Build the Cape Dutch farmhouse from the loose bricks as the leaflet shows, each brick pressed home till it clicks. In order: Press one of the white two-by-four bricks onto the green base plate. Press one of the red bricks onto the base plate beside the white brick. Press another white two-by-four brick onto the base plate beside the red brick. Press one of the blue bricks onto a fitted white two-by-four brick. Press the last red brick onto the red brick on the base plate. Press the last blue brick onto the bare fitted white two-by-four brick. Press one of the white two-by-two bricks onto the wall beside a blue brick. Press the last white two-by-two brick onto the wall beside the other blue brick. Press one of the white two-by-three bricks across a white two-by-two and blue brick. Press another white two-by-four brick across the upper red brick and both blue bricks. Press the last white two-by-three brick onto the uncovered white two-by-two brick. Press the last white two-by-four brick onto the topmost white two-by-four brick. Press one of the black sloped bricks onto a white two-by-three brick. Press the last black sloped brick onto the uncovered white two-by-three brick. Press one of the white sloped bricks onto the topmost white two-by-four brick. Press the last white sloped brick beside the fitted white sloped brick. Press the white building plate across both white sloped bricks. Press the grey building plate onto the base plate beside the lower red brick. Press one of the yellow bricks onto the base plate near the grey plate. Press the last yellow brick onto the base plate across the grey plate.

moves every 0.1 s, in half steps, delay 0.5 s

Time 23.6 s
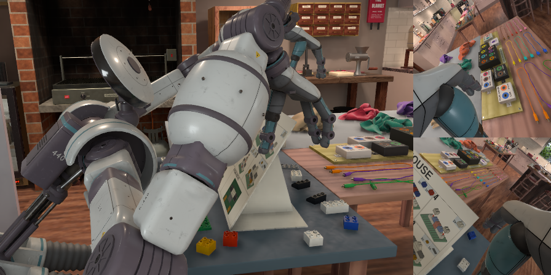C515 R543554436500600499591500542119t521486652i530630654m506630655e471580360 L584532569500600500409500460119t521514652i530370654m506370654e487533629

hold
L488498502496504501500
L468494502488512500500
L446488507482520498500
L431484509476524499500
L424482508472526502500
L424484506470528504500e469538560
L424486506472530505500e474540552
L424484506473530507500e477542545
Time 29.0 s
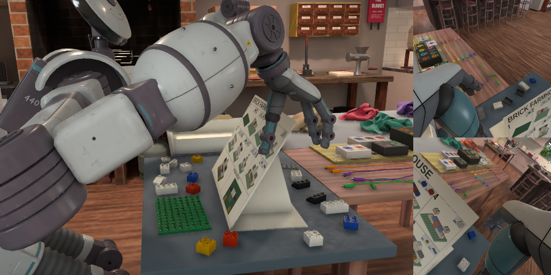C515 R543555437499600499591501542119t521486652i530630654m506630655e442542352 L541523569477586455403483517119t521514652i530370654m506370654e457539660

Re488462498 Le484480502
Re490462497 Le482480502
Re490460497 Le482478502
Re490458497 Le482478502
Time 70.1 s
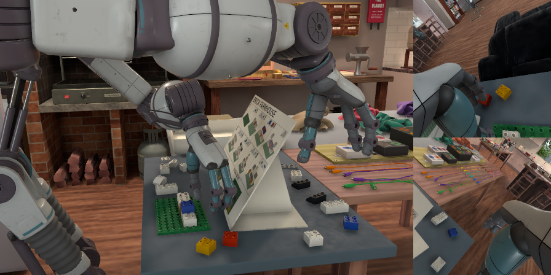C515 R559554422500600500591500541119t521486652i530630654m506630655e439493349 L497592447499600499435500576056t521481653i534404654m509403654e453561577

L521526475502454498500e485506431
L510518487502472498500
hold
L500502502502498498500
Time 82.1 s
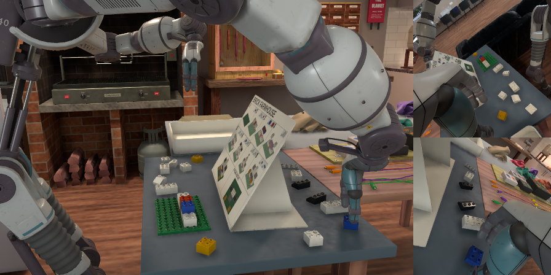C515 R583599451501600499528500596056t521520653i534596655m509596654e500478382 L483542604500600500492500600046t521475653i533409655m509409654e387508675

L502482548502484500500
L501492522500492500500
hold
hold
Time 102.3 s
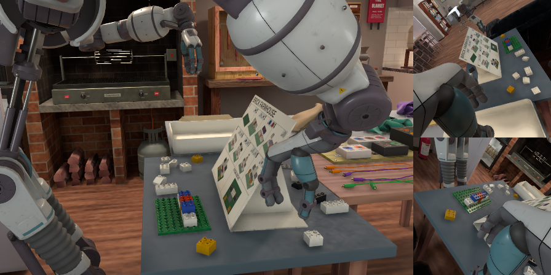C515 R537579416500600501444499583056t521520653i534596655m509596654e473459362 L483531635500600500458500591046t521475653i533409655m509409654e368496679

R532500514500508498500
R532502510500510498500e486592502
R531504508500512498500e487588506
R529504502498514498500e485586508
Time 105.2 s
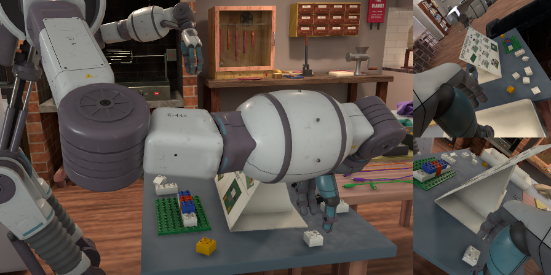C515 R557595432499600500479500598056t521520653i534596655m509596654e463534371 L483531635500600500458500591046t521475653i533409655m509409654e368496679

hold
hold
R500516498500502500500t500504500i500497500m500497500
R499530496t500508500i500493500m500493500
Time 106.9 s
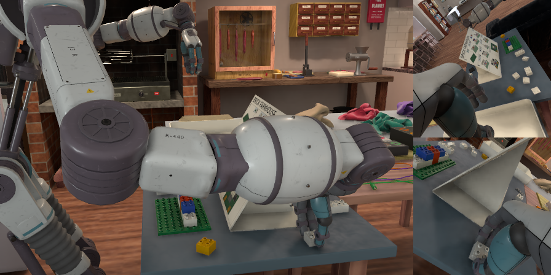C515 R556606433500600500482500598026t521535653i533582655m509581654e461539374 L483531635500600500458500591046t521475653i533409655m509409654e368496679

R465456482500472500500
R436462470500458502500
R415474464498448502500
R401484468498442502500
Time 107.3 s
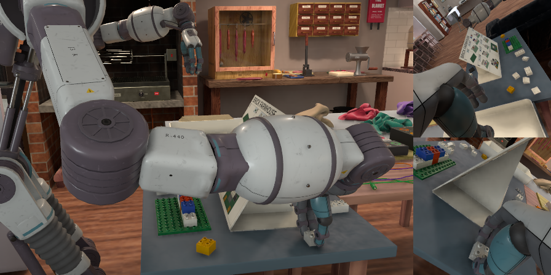C515 R556605433500600500482500598025t521534653i533580655m510580654e461539374 L483531635500600500458500591046t521475653i533409655m509409654e368496679

R394490487500440502500
R392488506500440502500
R394488525498442502500e485462478
R398484535498442502500
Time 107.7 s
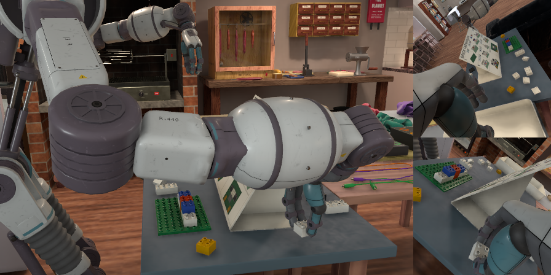C515 R547597429500600500460500592025t521535653i533580655m510580655e460533369 L484531635500600500458500591046t521475653i533409655m509409654e368496679

R398484541501440504500
R399486545501440504500
R402486553500442502500e528458495
R407488558498442502500e542458501
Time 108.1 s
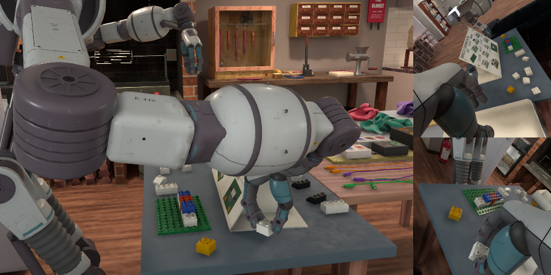C515 R526594427501600500426501568025t521535653i533581655m510580655e453525362 L483531635500600500458500591046t521475653i533409655m509409654e368496679

R421492562498446502500
R436496565501450504500
R451512557501458504500e525564537
R466526547500466502500e529550535
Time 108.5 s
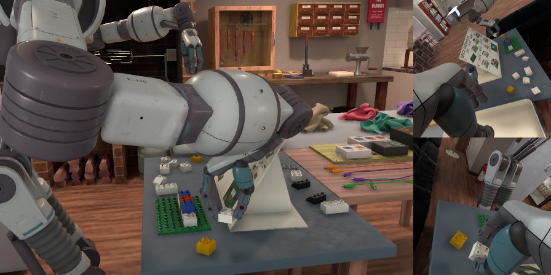C515 R508592435501600499407501536025t521535653i533581655m510580655e452518359 L483531635500600500458500591046t521475653i533409655m509409654e368496679

R481534529500478502500e525524523
R493532511502490502500e519500510
R500520502e510490501
R498510500500500500500
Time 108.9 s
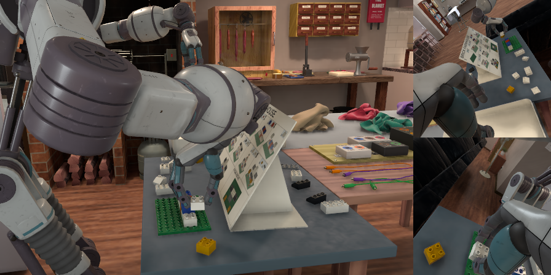C515 R490590448500600499400500494025t521535653i533581655m510580655e460517362 L483531635500600500458500591046t521475653i533409655m509409654e368496679

hold
hold
hold
hold
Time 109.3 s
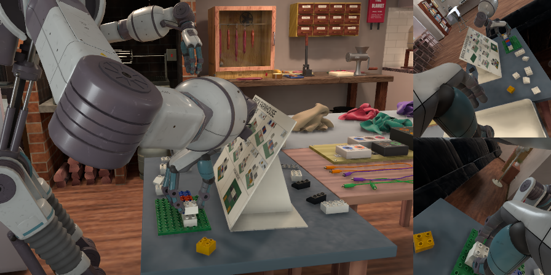C515 R487596453500600499402499481025t521535653i533581655m510580655e465524367 L484531635500600500458500591046t521475653i533409655m509409654e368496679

R499502504e504498501
R497506508e509500505
R499508508e511496505
R498508502e510492501
R500508500500502500500e506494499
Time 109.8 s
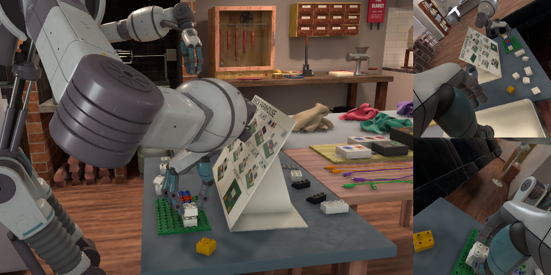C515 R486597453500600498402500481025t521535653i533581655m510580655e465523367 L483531635500600500458500591046t521475653i533409655m509409654e368496679

R498514498
R500516500
R500524500
R500524500
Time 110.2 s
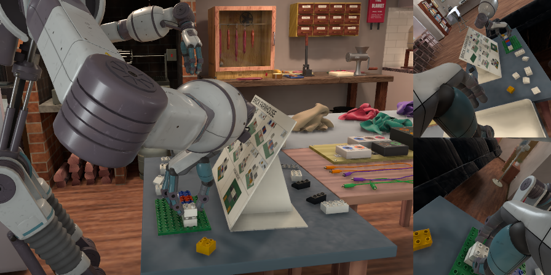C515 R486598454500600498402499481025t521535653i533581655m510580655e467523368 L483531635500600500458500591046t521475653i533409655m509409654e368496679

hold
hold
hold
R502508500
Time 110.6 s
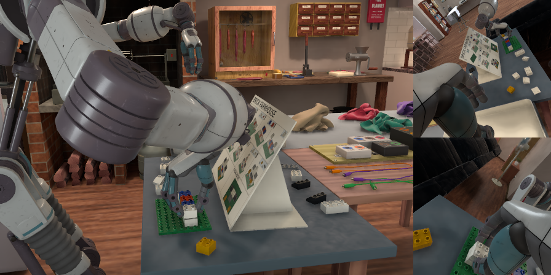C515 R486599454500600498402500482025t521535653i533580655m510580654e467522368 L483531635500600500458500591046t521475653i533409655m509409654e368496679

R500494500
R500494500
R500494500
hold
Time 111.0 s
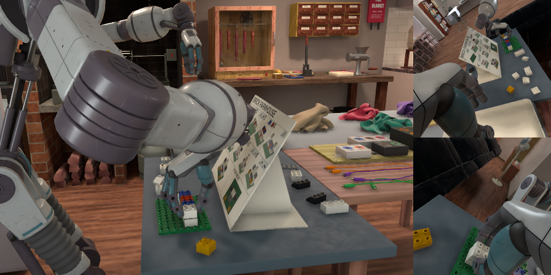C515 R486599454500600498402500481025t521534652i533580655m510580654e467522368 L483531635500600500458500591046t521475653i533409655m509409654e368496679

hold
hold
hold
R502502502498498502500
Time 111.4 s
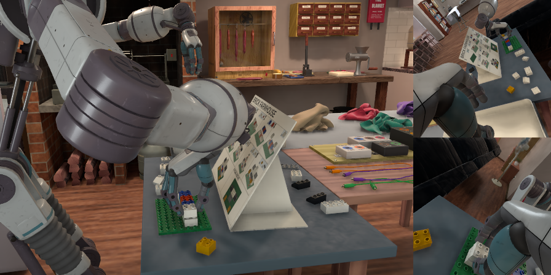C515 R486598454500600498402499482025t521534652i533580655m510580654e468522367 L484531635500600500458500591046t521475653i533409655m509409654e368496679

R502502504
R502504502
R502504500
R500508500
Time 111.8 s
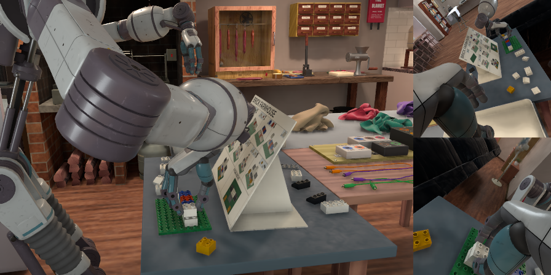C515 R486598454500600498402499482025t521534652i533580655m510580654e468521367 L483531635500600500458500591046t521475653i533409655m509409654e368496679

R500514500
R500520498
R498522498
R498520498
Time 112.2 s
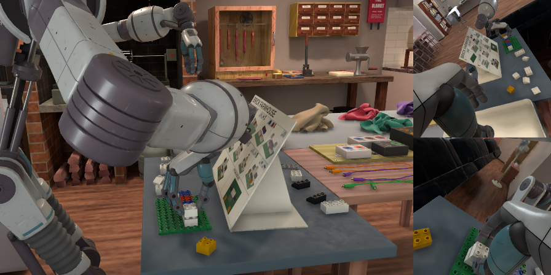C515 R486598455499600498402498481025t521534652i533580655m510580654e468523368 L483531635500600500458500591046t521475653i533409655m509409654e368496679

hold
hold
hold
R500510500t502521494i499489497m499490496
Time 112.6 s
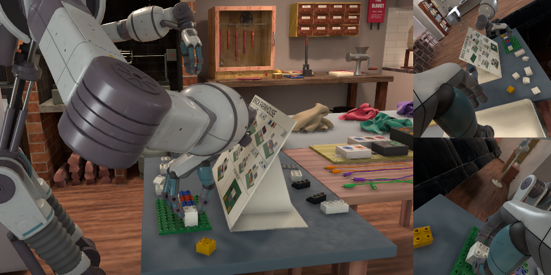C515 R486600455499600498402499481025t521534652i533580655m510580654e468524369 L483531635500600500458500591046t521475653i533409655m509409654e368496679

R500502500t501507499i500496499m500496499
R500502500t500499500i500501500m500501500
hold
R500502500
R500500500t500499500i500501500m500501500
R500494500t500498500i500503500m500503500
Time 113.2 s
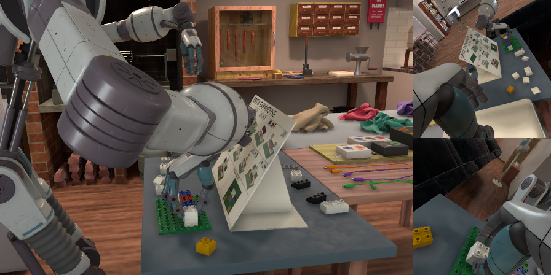C515 R486600455499600498402499481025t521534652i533580655m510580654e468524369 L483531635500600500458500591046t521475653i533409655m509409654e368496679

R500486500t500493500i500508500m500508500
R500472502t500490500i500511500m500511500
R499460510t500489500i500512500m500512500
R499456536500498500500t500494500e525506519
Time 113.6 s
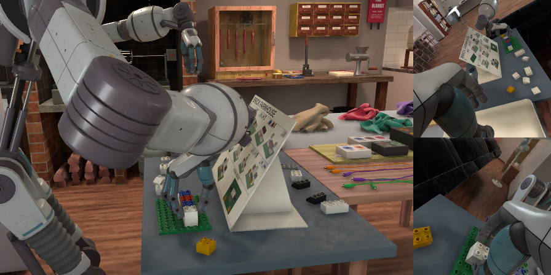C515 R486600455499600498402499481029t521532653i533581655m510581654e468524369 L483531635500600500458500591046t521475653i533409655m509409654e368496679

R494462565m499504500e545520541
R495478587500494500500i500501500e554548562
R492494600500492502500e548576579
R491504606500492502500e551572588
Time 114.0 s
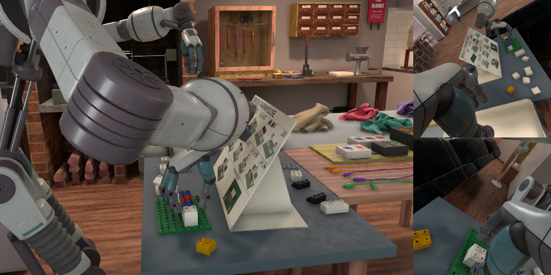C515 R486597455499600498402498481042t521526653i533589655m510588654e468523368 L484531635500600500458500591046t521475653i533409655m509409654e368496679

R491506608502492500500e566544592
R492510610502492500500e578522593
R492510610502492500500e581510597
R492508610502490500500e581496601
